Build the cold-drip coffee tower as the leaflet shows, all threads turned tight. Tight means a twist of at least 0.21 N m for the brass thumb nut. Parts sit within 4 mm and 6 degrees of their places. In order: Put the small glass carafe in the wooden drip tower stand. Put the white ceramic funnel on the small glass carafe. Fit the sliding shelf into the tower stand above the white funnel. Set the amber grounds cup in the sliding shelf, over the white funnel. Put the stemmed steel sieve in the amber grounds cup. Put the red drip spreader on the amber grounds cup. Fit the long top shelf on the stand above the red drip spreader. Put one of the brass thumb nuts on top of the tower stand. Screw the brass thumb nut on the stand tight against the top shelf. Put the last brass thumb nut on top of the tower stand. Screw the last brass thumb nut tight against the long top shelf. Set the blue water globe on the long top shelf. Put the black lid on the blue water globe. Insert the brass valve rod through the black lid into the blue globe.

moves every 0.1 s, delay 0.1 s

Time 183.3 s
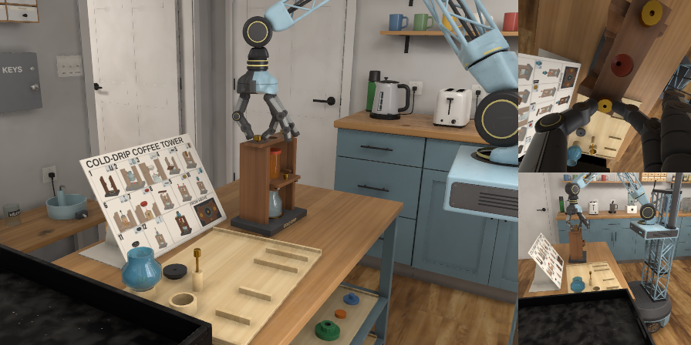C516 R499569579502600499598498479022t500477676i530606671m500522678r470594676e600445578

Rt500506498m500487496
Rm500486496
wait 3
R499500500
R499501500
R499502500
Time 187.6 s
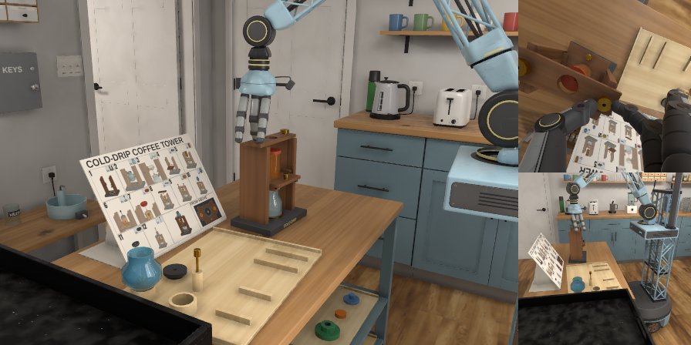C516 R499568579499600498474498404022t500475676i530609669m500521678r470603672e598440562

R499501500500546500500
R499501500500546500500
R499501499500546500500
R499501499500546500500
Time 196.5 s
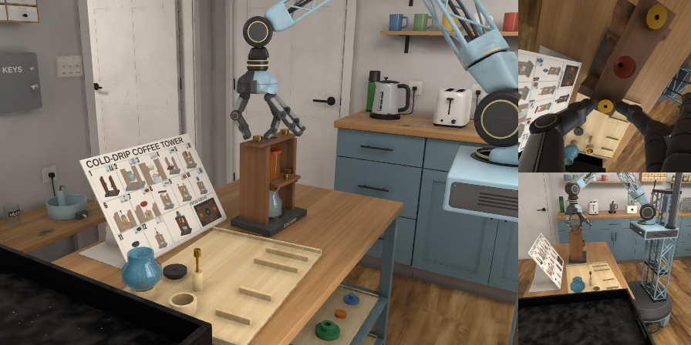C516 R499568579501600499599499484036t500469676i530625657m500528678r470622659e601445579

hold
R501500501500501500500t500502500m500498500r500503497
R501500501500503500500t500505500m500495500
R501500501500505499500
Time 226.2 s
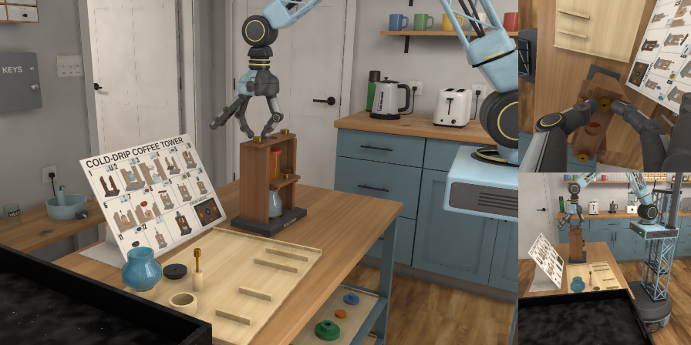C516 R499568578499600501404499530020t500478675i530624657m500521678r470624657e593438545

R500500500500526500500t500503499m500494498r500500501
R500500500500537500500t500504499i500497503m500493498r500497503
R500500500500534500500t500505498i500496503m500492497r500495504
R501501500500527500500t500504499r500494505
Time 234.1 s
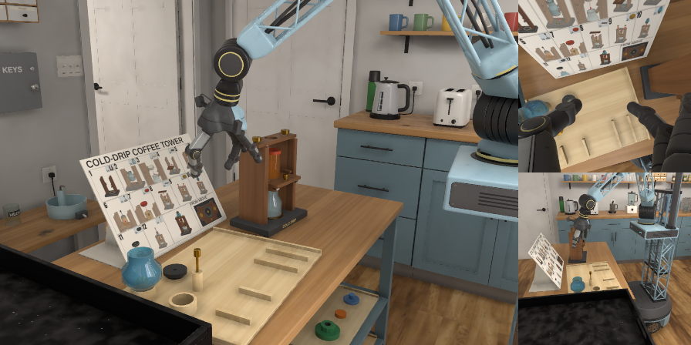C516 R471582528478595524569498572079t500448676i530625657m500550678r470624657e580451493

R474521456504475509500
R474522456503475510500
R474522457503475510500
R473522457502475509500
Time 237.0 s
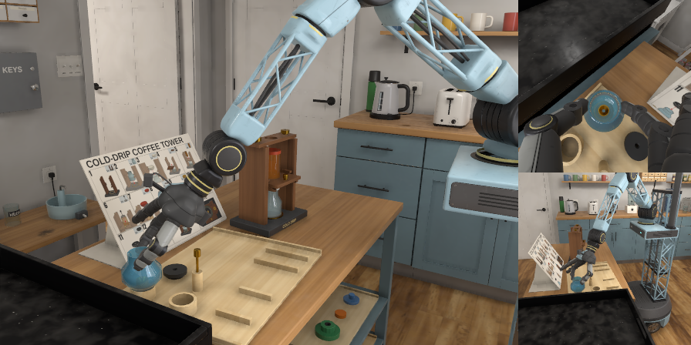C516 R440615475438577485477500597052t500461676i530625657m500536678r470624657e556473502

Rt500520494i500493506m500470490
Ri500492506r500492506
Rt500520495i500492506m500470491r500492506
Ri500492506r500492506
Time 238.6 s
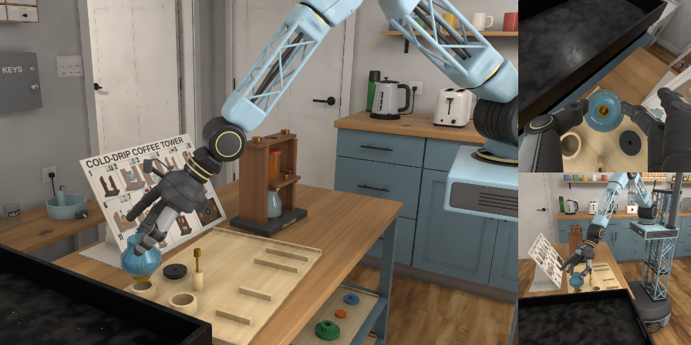C516 R440607479438577486477500597048t500463675i530598675m500535678r470597675e558468504

R516474541500506500500
R521472545500507500500
R521473546500507499500
R521474546500507499500
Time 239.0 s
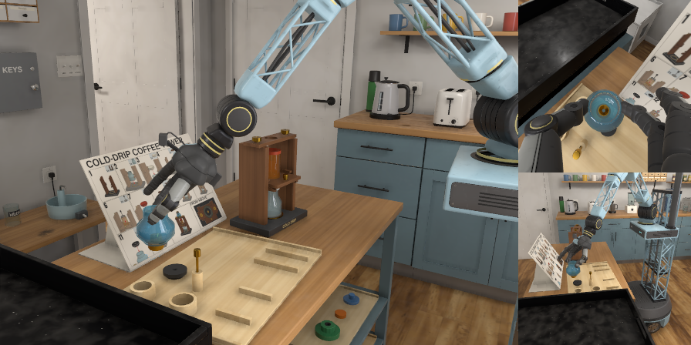C516 R446596496437577491486500599048t500463675i530595676m500535678r470595676e566459512

R521474545500507500500
R521473545500507500500
R521473546500507500500
R521474546500507499500
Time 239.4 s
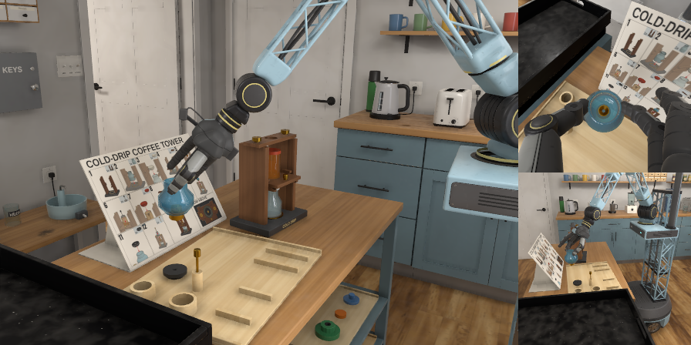C516 R454585516436577497496500600048t500463675i530595676m500535678r470595676e576448520

R521474546500508499500
R520473545501508500500
R521473545501507500500
R521474546500507499500
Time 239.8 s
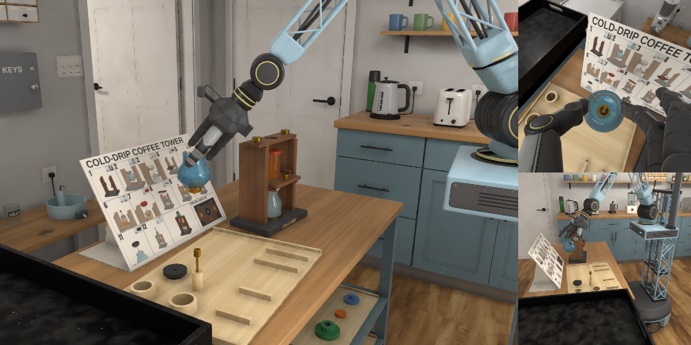C516 R462574535436577504507500600048t500463675i530595676m500535678r470595676e587440527

R521474546500507499500
R520473545500507500500e527487514
R521473545500507500500e527488514
R521474546500508500500e527489513
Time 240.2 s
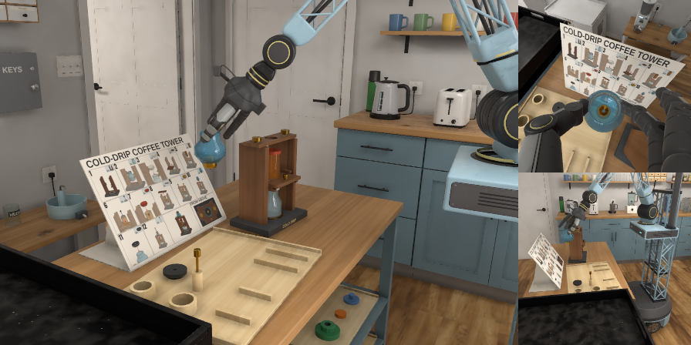C516 R470563555437577511517500599048t500463675i530595676m500535678r470595676e599434533

R521474545500508500500
R521473545501507499500
R520474546500507500500
R521478548500507500500
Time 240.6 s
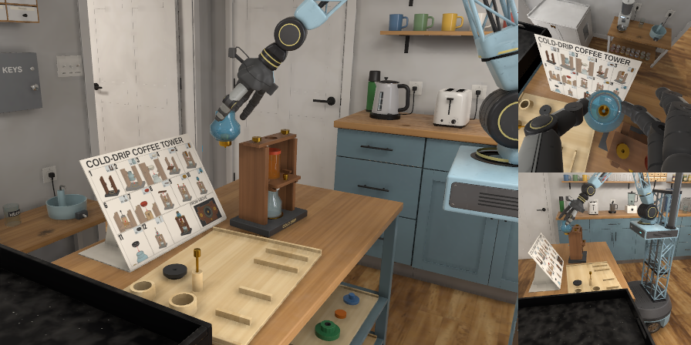C516 R479552575439577517527500596048t500463675i530595676m500535678r470595676e610430539

R522483548500508500500
R521489547500508500500
R520494544500507500500
R516498536501505499500
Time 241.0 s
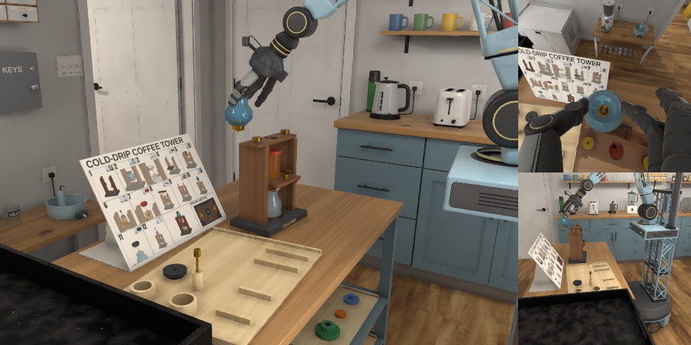C516 R487546595441577524538500593048t500463675i530595676m500535678r470595676e617428543

R511499524501504499500
R505499511
R502500504
hold
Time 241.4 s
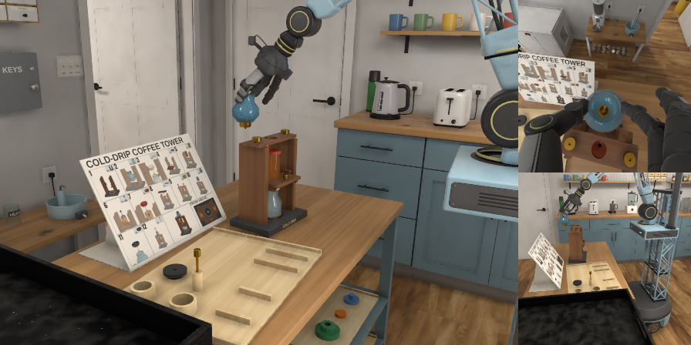C516 R491545604443577527542500591048t500463675i530595676m500535678r470595676e618428545

hold
hold
hold
R509499495
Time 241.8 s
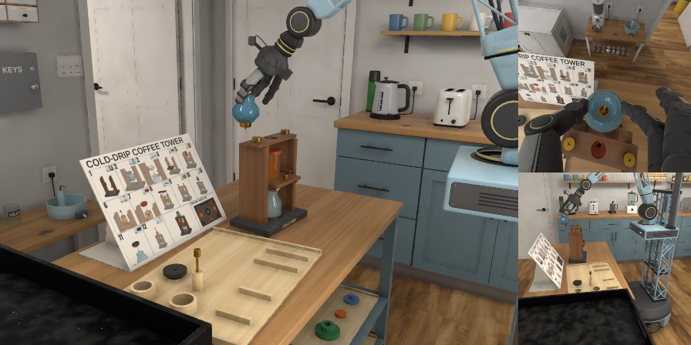C516 R491545604443577527542499591048t500463675i530595676m500535678r470595676e618428545

R518499489
R525498484
R528499483
R529500483
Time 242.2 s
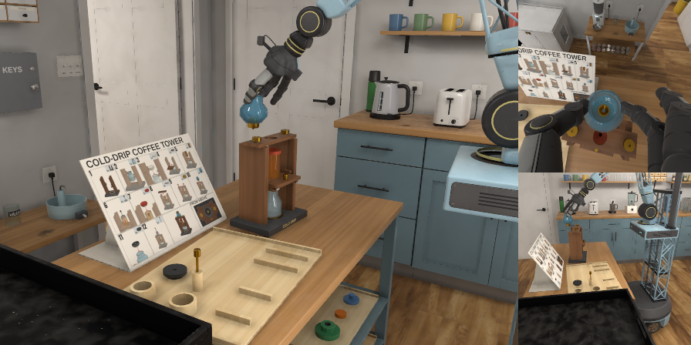C516 R499545600442577527542499591048t500463675i530595676m500535678r470595676e623426542

R528501483
R523505486
R516511490
R508515495
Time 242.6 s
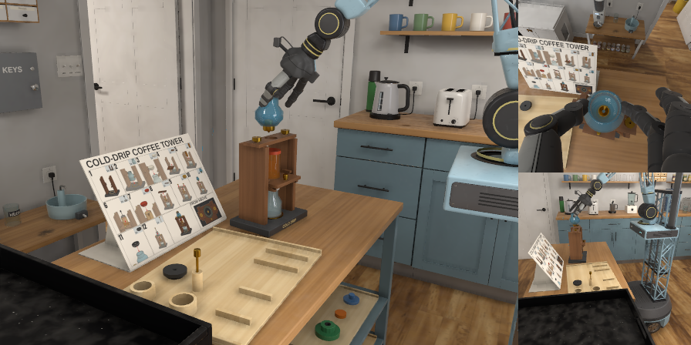C516 R509546594442577527542499591048t500463675i530595676m500535678r470595676e633423537

R503514498
R501509500
hold
hold
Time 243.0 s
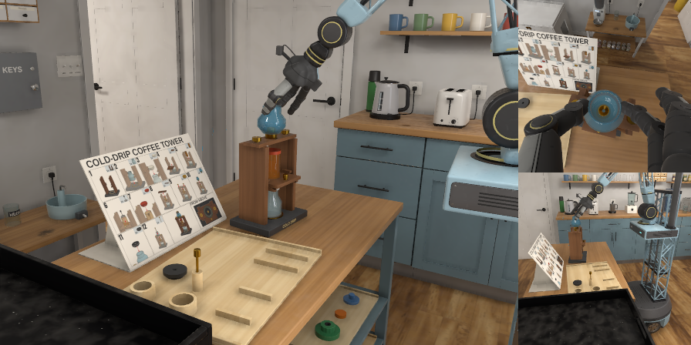C516 R511552593442577527542499591048t500463675i530595676m500535678r470595676e631424537

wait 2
R500501500
R500504500
R500505500
R500505500
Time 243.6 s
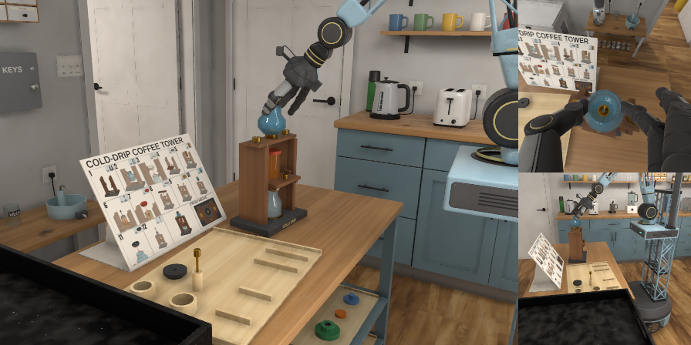C516 R511552593443577527542499591048t500463675i530595676m500535678r470595676e631424538

R500504500
R500505500
R500505500
R501505500
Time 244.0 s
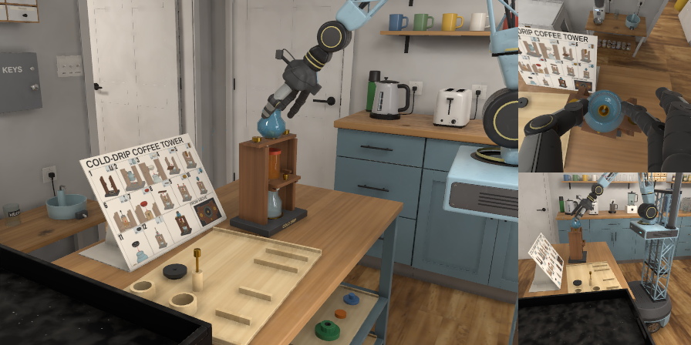C516 R510555593443577527542499591048t500463675i530595676m500535678r470595676e629424538

R501505500
R500499500
R500499500
hold
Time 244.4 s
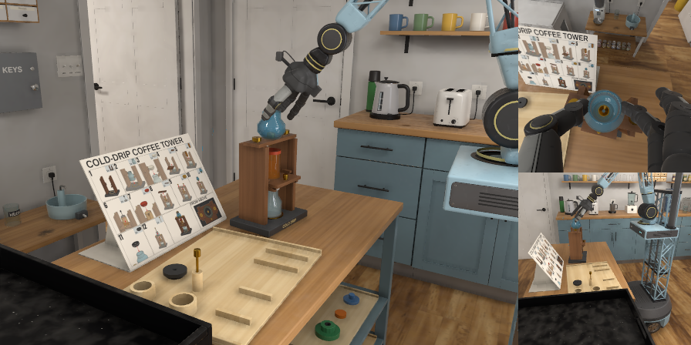C516 R511556593442577527542499591048t500463675i530595676m500535678r470595676e628424538

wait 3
Rt500514497m500477494
R501499500t500505499m500492498
R501498500t500499500m500501500
R501497500
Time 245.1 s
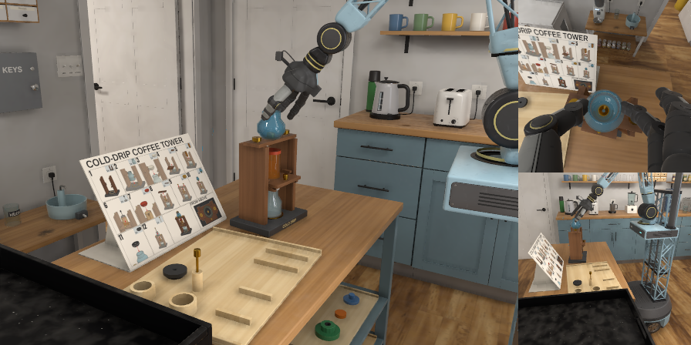C516 R511555593443577527542499591049t500463676i530595676m500535678r470595676e628424538

R500490500t500499500
R500483500t500499500m500500499
R500479500t500497500m500502500
R500482500t500493500i500510495m500506500r500510495
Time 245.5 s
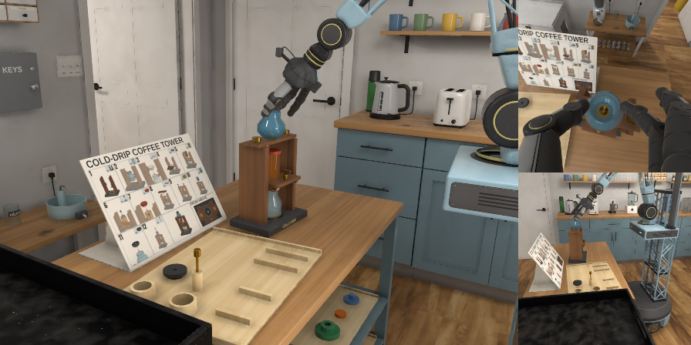C516 R511553593443577527542499591053t500461676i530595676m500537678r470595676e631424537

R499490500i500519489m500507501r500519490
Ri500520488r500520488
R500500500i500519487r500515490
Ri500513490r500511491
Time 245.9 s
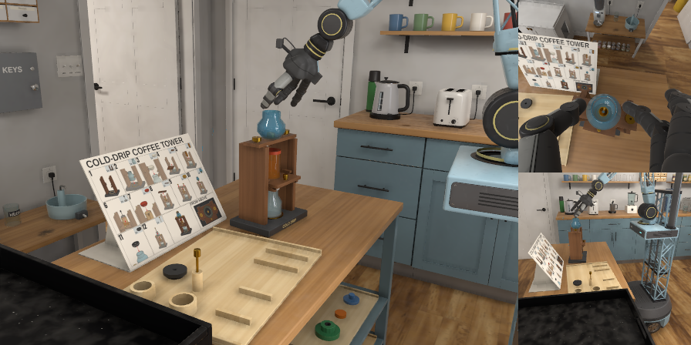C516 R511547593443577527542499591064t500456676i530610668m500543678r470612667e634423536

Rr500512490
Ri500505496r500509492
hold
hold
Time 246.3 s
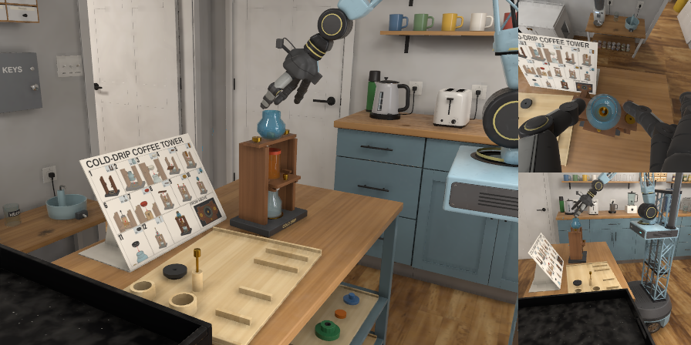C516 R511547593443577527542499591066t500455676i530623658m500544678r470623659e634423536

hold
R500490500t500499500m500501500
R498481497
R490481483499498499500
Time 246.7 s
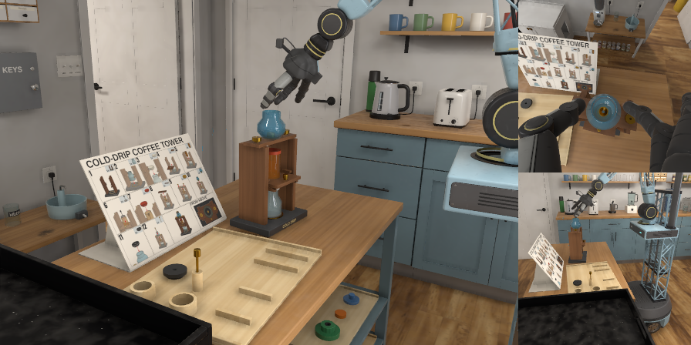C516 R510546593443577527542499591066t500455676i530624657m500544678r470624657e635423536

R479490469498496497500t500499500
R471499460498495495500
R469503457498494494500
R470505455498494494500
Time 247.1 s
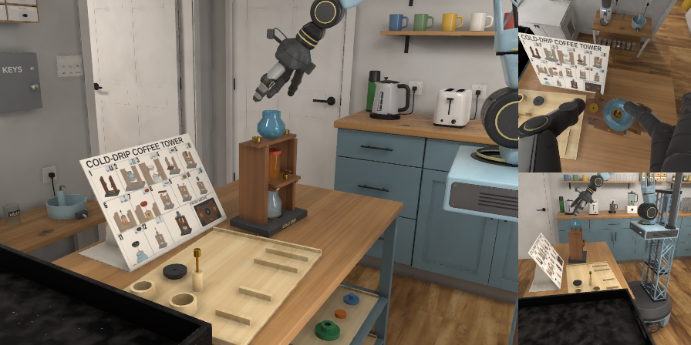C516 R504541582445580523538499593067t500454676i530625657m500544678r470624657e634423534

R470507455497494494500
R471513456497494495500
R472519459498494495500
R474527462499494495500
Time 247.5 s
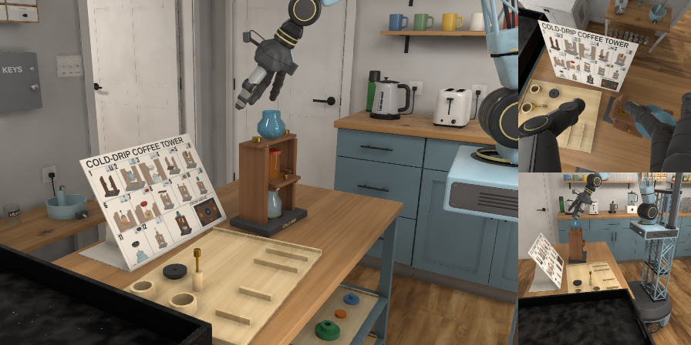C516 R492544562450585516530499595067t500454676i530625657m500544678r470624657e623425534

R476532464499495496500
R478537467498496496500e462514502
R479538469498496497500e462516502
R480540471499496497500
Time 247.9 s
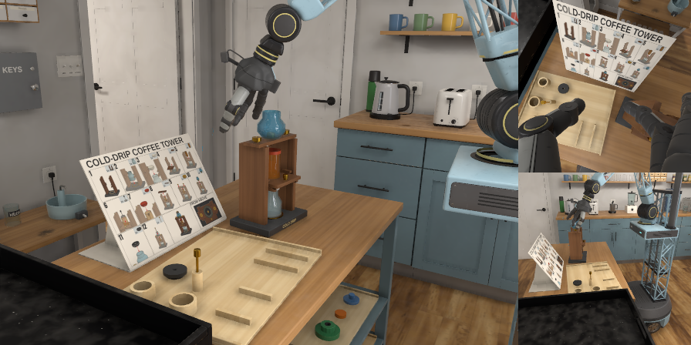C516 R482557546456589512523499597067t500454676i530624657m500544678r470624657e608430533

R480540470499495497500
R481541470499496496500
R480541471499496496500
R480541471499496497500
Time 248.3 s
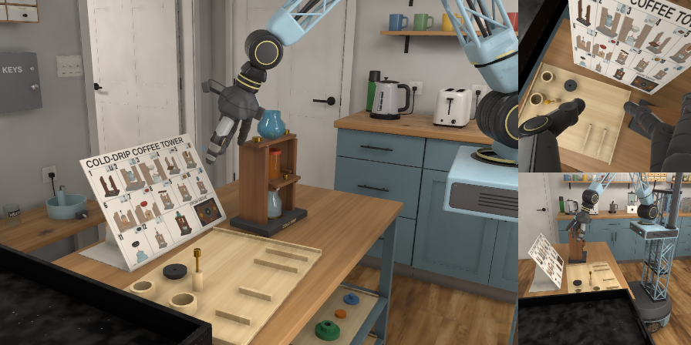C516 R474575534460591508517499599067t500454676i530624657m500544678r470624657e591438531

R481541470499496497500
R481541471499496497500
R480541471499496497500
R480541471500496497500e465531492
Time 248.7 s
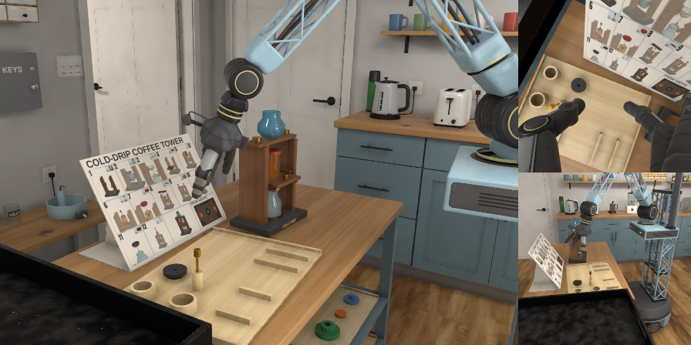C516 R466592521465594505511499599067t500454676i530624657m500544678r470624657e575449526

R481541471500496496500e466533491
R481541471500496496500e467534490
R481541472499497497500
R484540476499497498500
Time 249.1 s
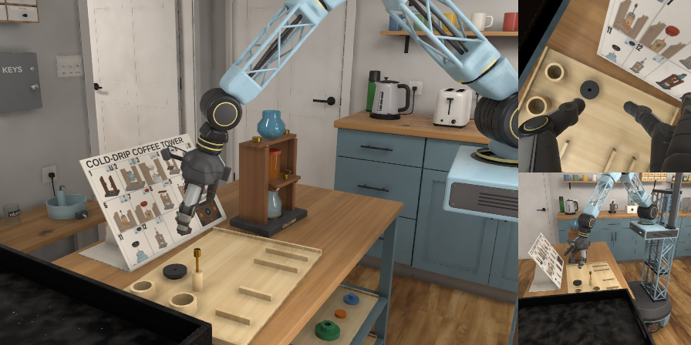C516 R458610508471596503505498600067t500454676i530624657m500544678r470624657e560464521

R487538481500497498500
R493531489
R498523496
R500511501
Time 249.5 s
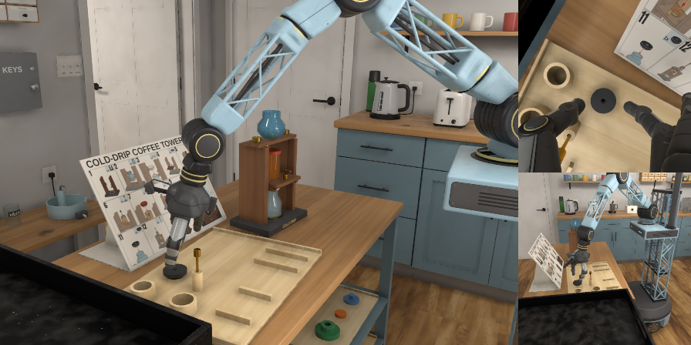C516 R453626499475597502501498600067t500454676i530624657m500544678r470624657e550477517

hold
hold
hold
hold
R501500500
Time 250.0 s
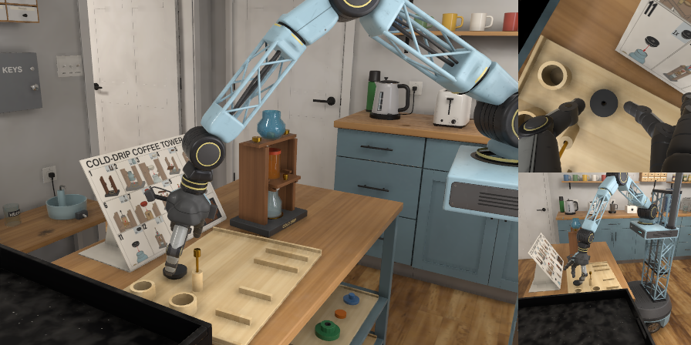C516 R453629500474596502501498600067t500454676i530624657m500544678r470624657e549479516

R500502500
R500504500
R500506500
R500506500
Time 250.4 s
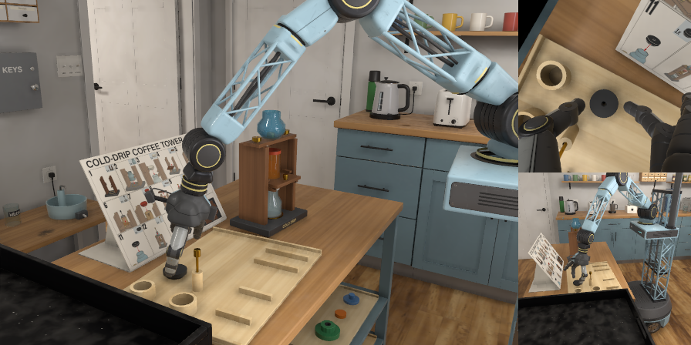C516 R453630500474596502501498600067t500454676i530624657m500544678r470624657e549479516

R500506500
R500505500
R500505500
R500505500
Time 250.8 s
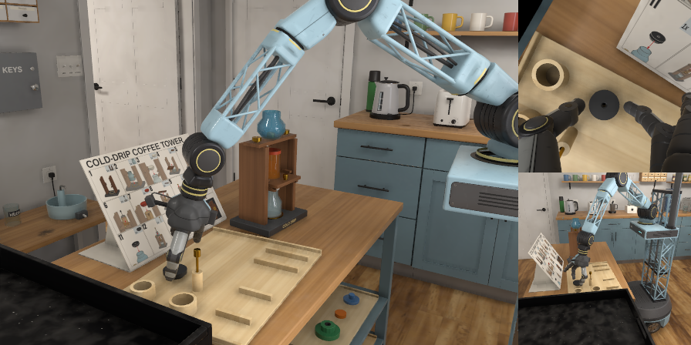C516 R452633499474596502501498600067t500454676i530624657m500544678r470624657e548481515

R501506500
R501505500
R501505500
R500505500
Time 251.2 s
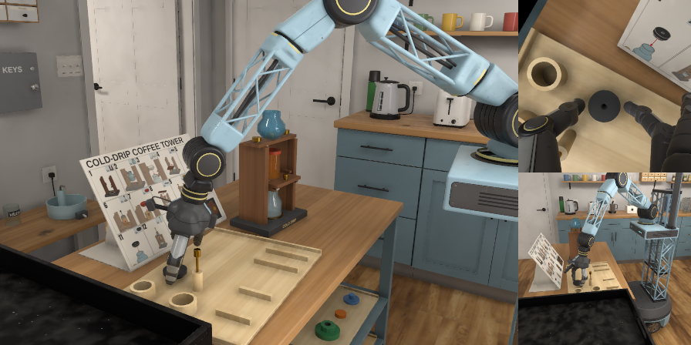C516 R453635500474596502501498600067t500454676i530624657m500544678r470624657e547482515

R500506500
R500500500
hold
hold
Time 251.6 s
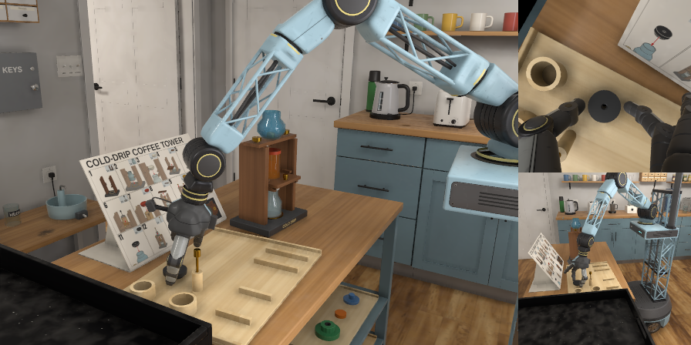C516 R452635499474596502501499600067t500454676i530624657m500544678r470624657e546483515

hold
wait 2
Rt500503500m500497500
Rt500505500m500495500
Rm500495500
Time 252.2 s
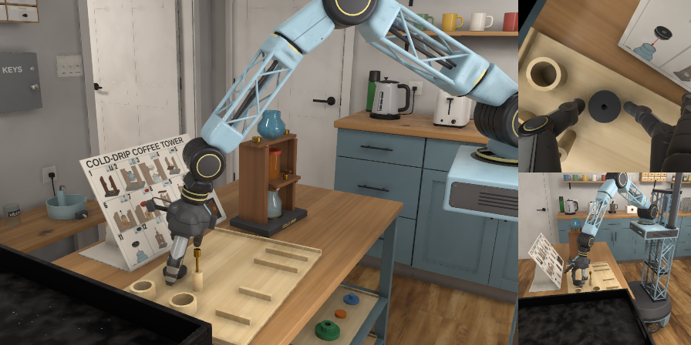C516 R453635499474596502501498600066t500454676i530624657m500543678r470624657e547483515

Rt500505500m500495500
Rt500505500m500495500
Rt500505500m500495500
Rt500505500m500495500
R500500501500500500500t500503500m500495499
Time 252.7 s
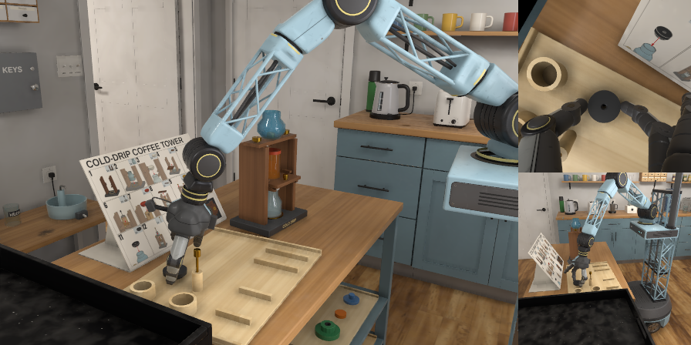C516 R453635499474596502501498600055t500459676i530624657m500537678r470624657e547483515

Rt500508498i500495505m500486496r500495505
Rt500514497i500493506m500477494r500493506
Rt500516496i500493506m500476493r500493506
Rt500517496i500492506m500476493r500490508
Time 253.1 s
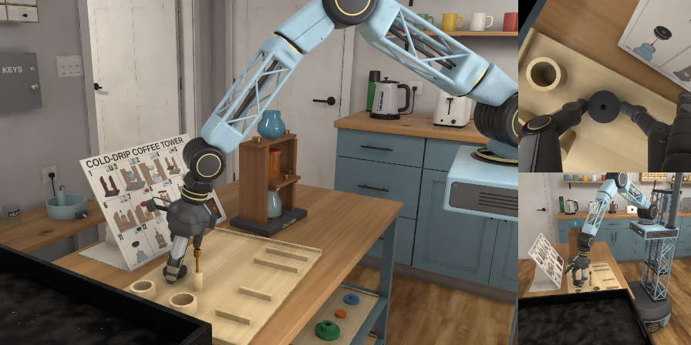C516 R453635500474597502501499600052t500460676i530620661m500535678r470619662e546483515

R500500500i500492506r500493505
Ri500492506r500495503
Ri500492505r500497502
R500495500i500492505
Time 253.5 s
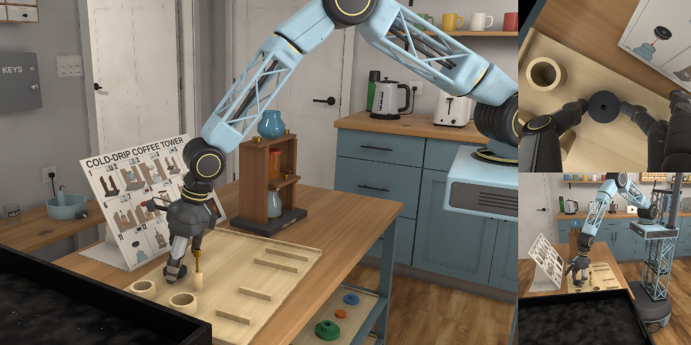C516 R453635500474596502501499600052t500460675i530611668m500535678r470606671e546483515

R500486500i500493504
R502474502i500493504
R506465506500501500500
R511460513500502500500i500495503
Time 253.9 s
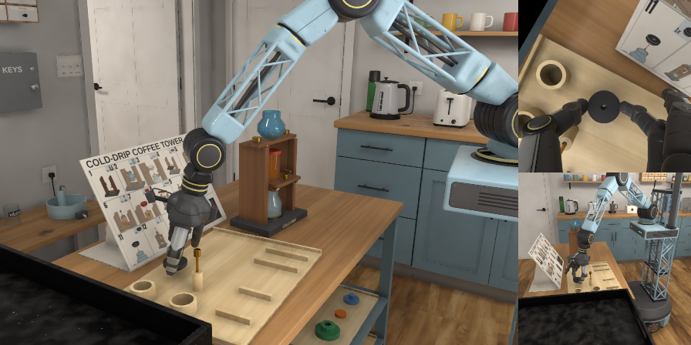C516 R453628500474596502502498600052t500460675i530602673m500535678r470605672e549479516

R518459520500503500500
R522458526500504500500
R524458527500504499500e529465517
R524459527500504499500e530467517
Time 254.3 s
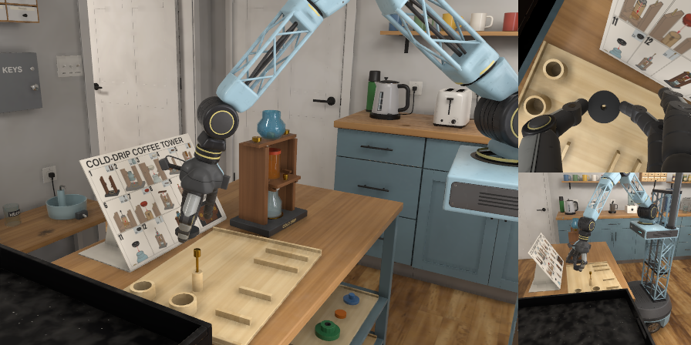C516 R459613507473596503506499600052t500460675i530599675m500535678r470606672e559465520

R523459527500505499500e532469515
R524459527500505499500e533470514
R524458527500504499500
R523458527500504500500
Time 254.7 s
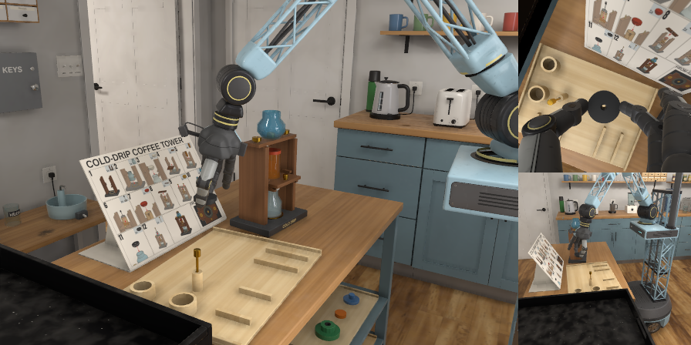C516 R470593520474596505513499599052t500460675i530598675m500535678r470606672e572451527

R524459526500504499500
R524459527500504499500
R524460528500504499500
R525461529500505499500
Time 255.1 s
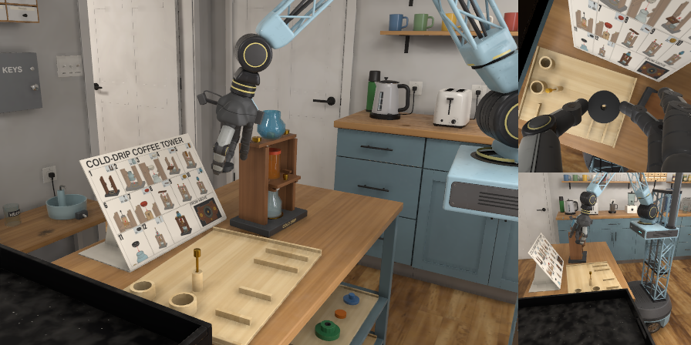C516 R480576532474596506519499598052t500460675i530598675m500535678r470606672e588440532

R526462529500505499500
R527463529500505499500
R527464531501505500500
R528467532500505500500
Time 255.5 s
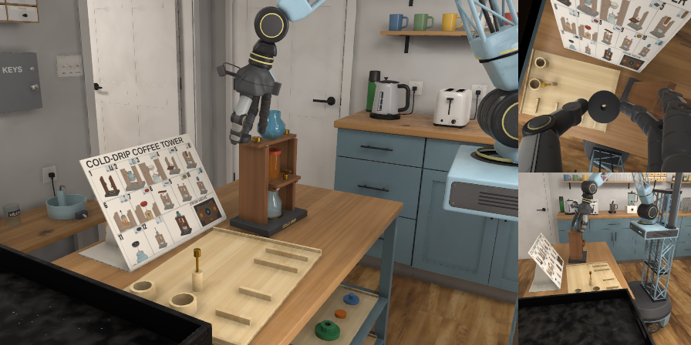C516 R491560545475596508526499597052t500460675i530598675m500535678r470606672e604431534

R529470534500505499500
R530474536500506499500
R533480537500506499500
R533485538500506499500
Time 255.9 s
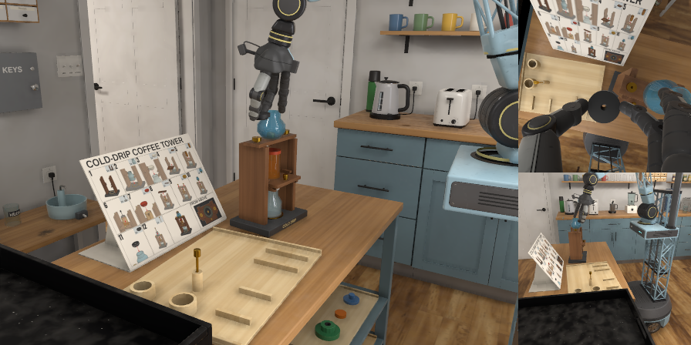C516 R503548560475596510534499594052t500460675i530598675m500535678r470606672e619426535

R532490537500506499500
R527494532501505500500
R521497523501504500500
R513498514
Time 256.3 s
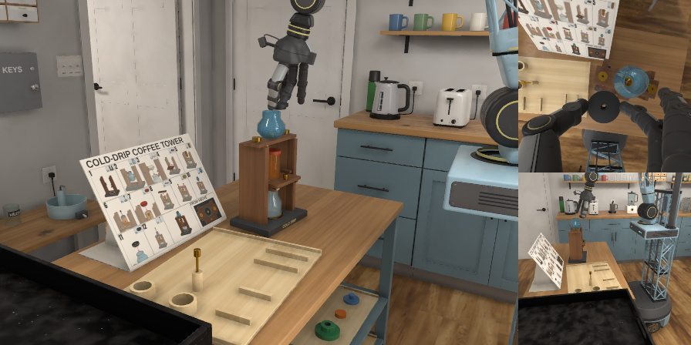C516 R515544574476596512541499591052t500460675i530598675m500535678r470606672e629424536

R505499507500501499500
hold
hold
R500500499
